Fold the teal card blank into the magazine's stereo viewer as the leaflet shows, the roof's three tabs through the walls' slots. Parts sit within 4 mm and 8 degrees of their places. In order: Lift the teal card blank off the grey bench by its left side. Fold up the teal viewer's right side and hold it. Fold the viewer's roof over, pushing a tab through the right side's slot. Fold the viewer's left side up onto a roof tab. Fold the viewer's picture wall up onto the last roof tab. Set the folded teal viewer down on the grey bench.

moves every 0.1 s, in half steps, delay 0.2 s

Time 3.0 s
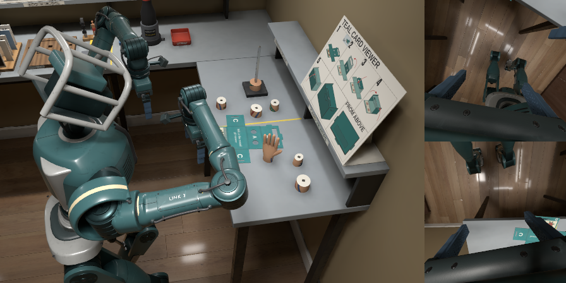C546 R489728465499600499465501594110e514688396 L448709495501600500536500407110e414668561

hold
B501501500
B502504498
B504509496
B507513495
B510517493
B512521491
B513525490
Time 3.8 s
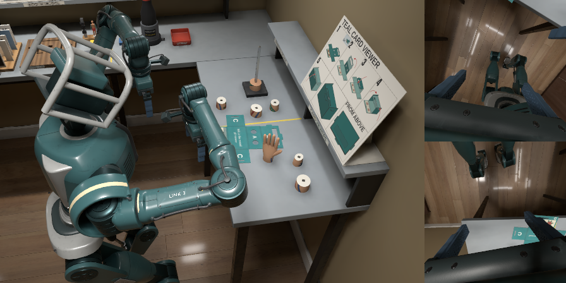C546 R490728468500600499466500594110e514688400 L449708499501600500534500406110e416668567

B514528489
B516531488
B518533486
B519535485
B520536485
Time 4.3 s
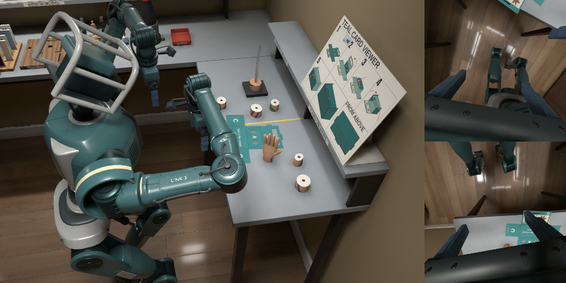C546 R493728481499600499470500595110e515688413 L453708514501600500531500405110e424668584

B521538485
B521538485
B521538484
B520538484
B520537485
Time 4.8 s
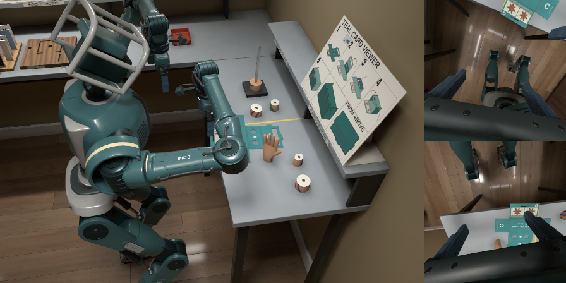C546 R499728499499600499475501597110e517688429 L461709533501600500525500403110e436668605

B519535486
B518533486
B517531487
B516529488
B514526490
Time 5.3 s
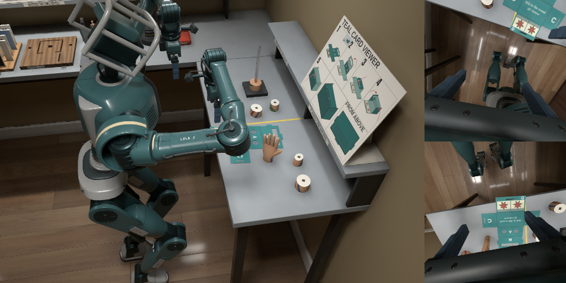C546 R506728515499600499480501598110e519688444 L470709551501600500520500402110e448668624

B511522491
B509517493
B507513494
B505510496
B503506498
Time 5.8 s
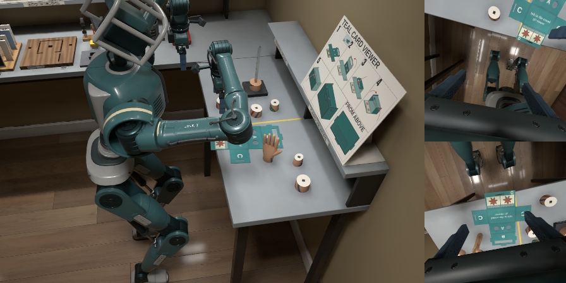C546 R510728525499600499484501599110e521688453 L475709563501600500516500401110e456668635

hold
hold
hold
hold
hold
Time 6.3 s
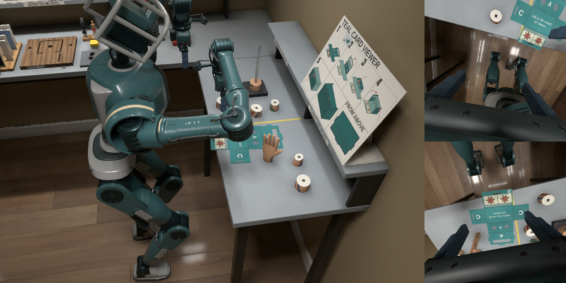C546 R511728526499600499484500599110e521688454 L476708564501600500516500401110e457668636

R503498492504512501460 L507508498500494500482
R508496481509526505460 L517518495500488500500
R515494466518546509460 L531534494500476500500
R520492452523562513460 L543546491500466500500
R525490443525574520460 L553556488500458500500
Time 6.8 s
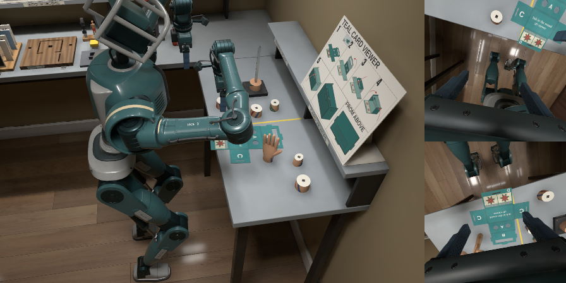C546 R512727524497600504497496600094e520689446 L479711564501600500522500402092e459669636

R525490440527578524460 L557564486500454500500e534508483
R526488439526578528460 L561568487500452500500e535508482
R526488439524576534468 L561566487500452500500
R525486440523574539500 L561566487500452500500
R525486440522574543500e440518421 L562566486501450498500
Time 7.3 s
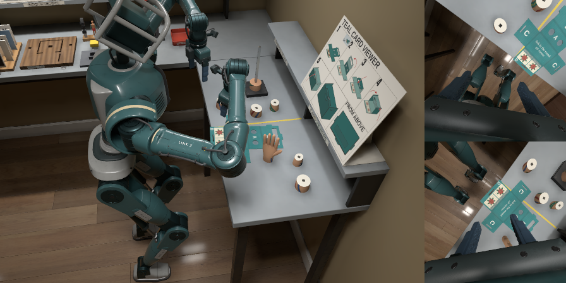C546 R518724509489594532564482575049e510697419 L493727561500600500559500419092e468672632

R526486439521570547500e438512430 L562566486500450497500
R527486437519568551500 L560566486498452499500
R526488439518566555500 L561566487500452500500
R526486439517562559500 L561566487500452500500
R526484439517558562500 L562566486501452498500
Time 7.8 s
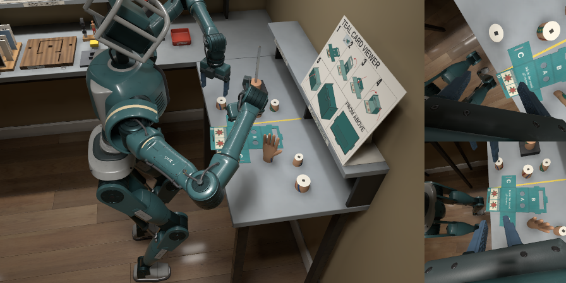C546 R525721492482579558598510516030e494701401 L509745558500600500588500452092e480678625

R524484437516554564500 L561566487500452497500
R525486440514550565500 L556560488498456499500e533522465
R524486445511542563500 L549552490500460500500e528520468
R518490458510530549500 L536538493500470500500
R511494473506518531500 L522524495498482499500
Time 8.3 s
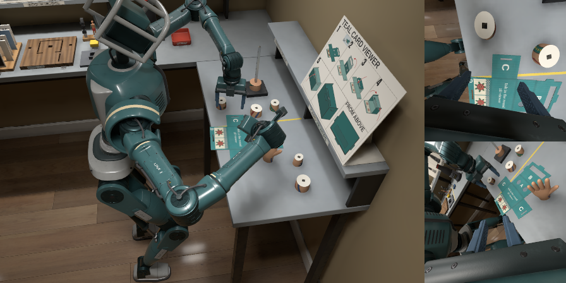C546 R532717476477557579573564475030e484704393 L525762554500600500600500493092e490685616

R503496490503508515500 L510510497
hold
L500500500501500498500
hold
hold
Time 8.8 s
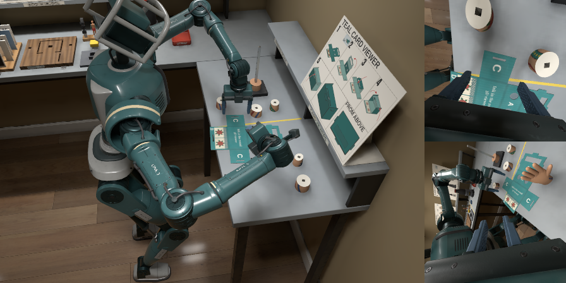C546 R534715471476549584554578470030e483704393 L529767554500600499600500504092e491687614

R500500500 L501512498
L501524496
L501540493500502500500
L502548491
L502546494500502500500
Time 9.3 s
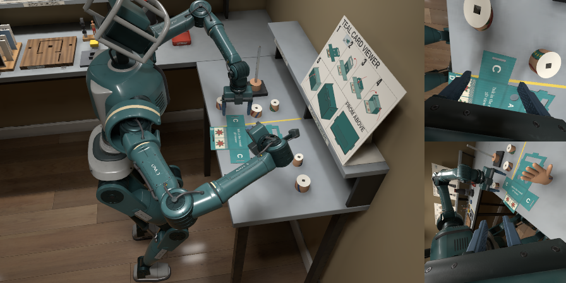C546 R534715471476549583555578470030e483704393 L529771553500600500600500504092e492689613

L502534497
L500524500
L500514500
L500508500
hold
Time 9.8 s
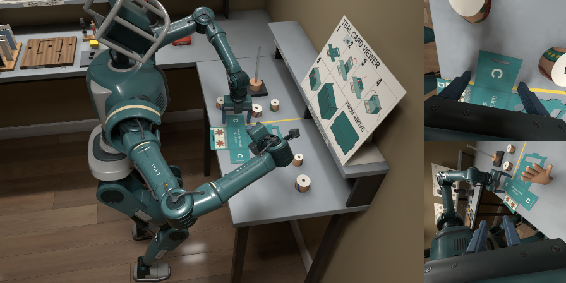C546 R534715471476549583555578470030e483704393 L529780552500600500600500503092e494694611

hold
L500504500499500502460
L500504500499500502460
L500504500500500503460
L498504499500500503460
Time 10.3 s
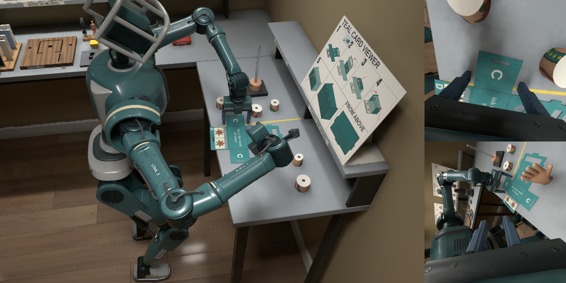C546 R534715471476549583555578470030e483704393 L530780552501600500600499503082e494694611

L498504499499500502490
L498504499499500502490
L497504500500500503490
hold
hold
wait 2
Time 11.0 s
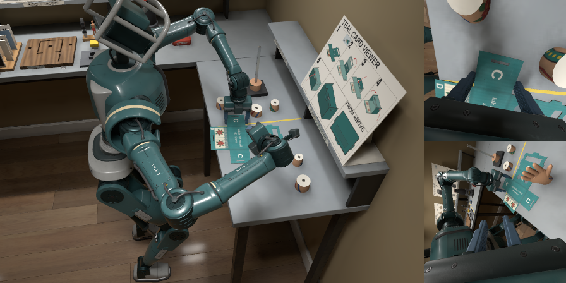C546 R534715471476549583555578470030e483704393 L530780552500600500600500503076e494694611

R502498504498502499500 L497498500
R501494508497504500500 L497488500500500500500
R500488516496508502500 L500470500498500499500
R503482522495510503500 L501452498495498496500
R503474531492514504500 L500432497489496491500
R504470537491518505500 L498418499484494488500e465460541
R503468541491518505500 L498406499480492484500e457456545
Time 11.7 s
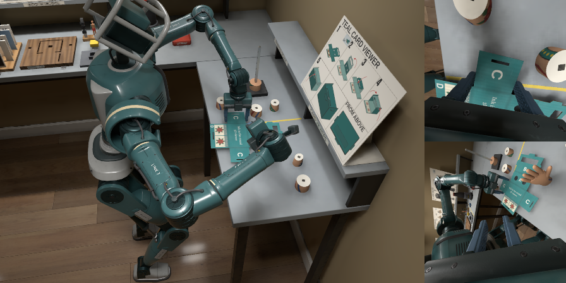C546 R535712475480552583551578464030e484703393 L529772551502600497600498504076e491689615

R503468541491518505500 L500398497475490483500
R503468541489520504500 L498396496475490483500
R503468538489518504500 L498398496477490481500
R502474532492516504500 L498402496477490481500
R503480525495512503500 L500410497480490484500e455478531
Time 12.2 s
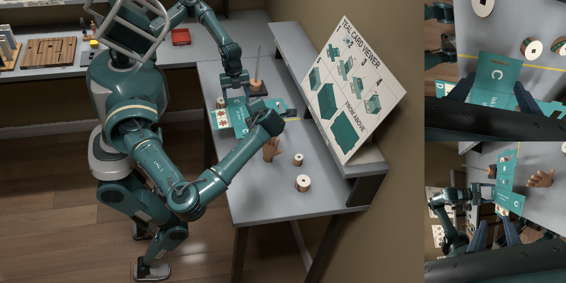C546 R536704486492560580540575448030e489699397 L529746551519596479598484514076e478680627

R502486517496508502500 L501434498484494488500
R501490511497506500500 L500458497489496494500
L500482500494498498500
hold
hold
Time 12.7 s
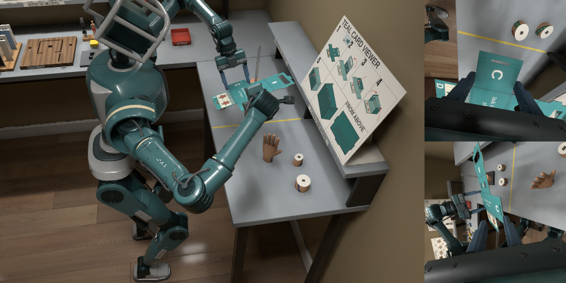C546 R536700491497563577534573441030e492696399 L529728550531589466594476523076e471677632

L500500500
R500502500502500501485
R502506504508498503500e495502496
R503512505513496506500
R504522508522494507500
R503528512529492508500
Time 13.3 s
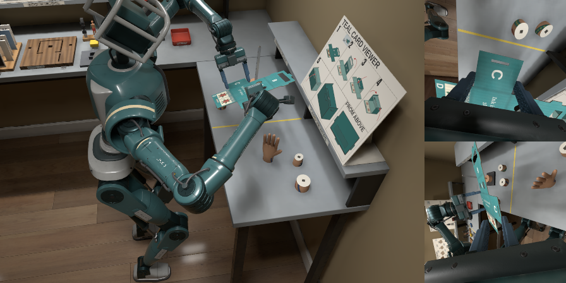C546 R536701492496560580533576444016e491697398 L529728550531589466594476523076e471677633

R503530515534490509500
R505530517531492509500
R502526520522494507500
R498520524515496504500
R497512523
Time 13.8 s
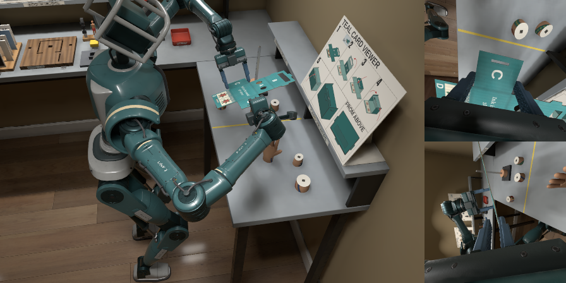C546 R537708496486537592529590468015e490705398 L529728550531589466594476523076e471677633

R498508519
R498504512
hold
hold
R498500499502500501484
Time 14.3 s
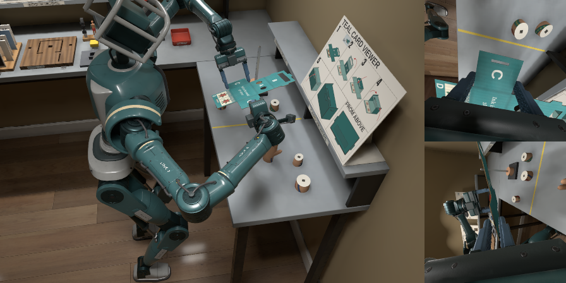C546 R537710500484533593529592472015e492707399 L529728550531589466594476523076e471677632

hold
R501500498500500500500
hold
hold
hold
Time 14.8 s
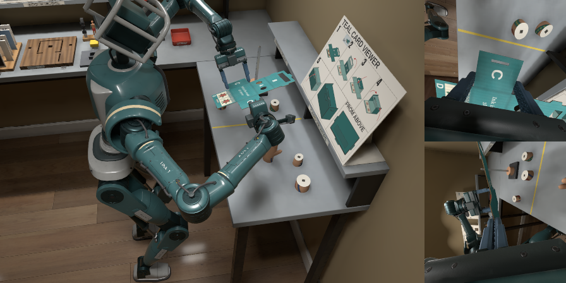C546 R536710500484533593528592473001e492707399 L529728550531589466594476524076e471677632

L500500500500500500518
hold
hold
hold
hold
hold
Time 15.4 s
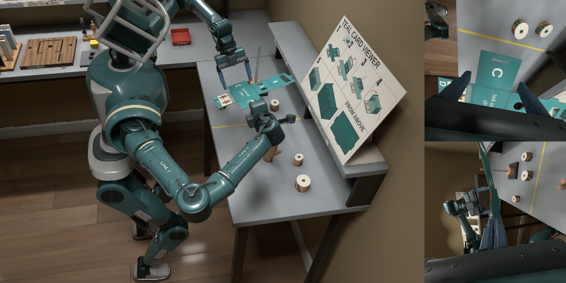C546 R537710500484533593528592473001e492707399 L529728550531589466594476524094e471677632

L498494503
L494482508
L489466514496500499466
L487452520490498500500
R499500502501500498500 L489448527480496502500
R500502500503498492500 L495454529472492503500
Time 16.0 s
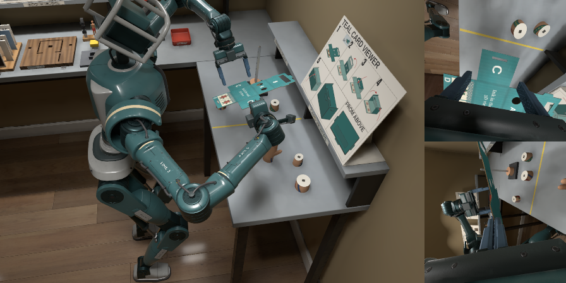C546 R537710500484533593529592473001e492707399 L526720554532587462594477526076e466677635

R501506498507498485500 L499460530466492504500
R501508498512496479500 L500462528465492503500
R501510498514494473500 L502460527463490501500
R501512498515494468500 L502460527462490503500
R501512498516494467500 L503462522463492504470
